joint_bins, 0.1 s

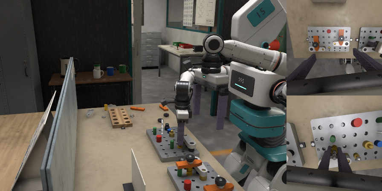R joints 93 -13 -89 50 -88 92 -102, 499 107 908, 0 -1 -100, -25 -97 1, 21. L joints 134 44 -118 69 -63 106 -149, 499 360 1126, 0 0 -100, 17 -99 0, 128. Torso joints 315. Base. Camera 890 1137 1476, -20 -93 -30, -98 21 0

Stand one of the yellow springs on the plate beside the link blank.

128 129 128 129 128 128 128 71 128 128 128 128 128 128 128 255 128 128 128 128
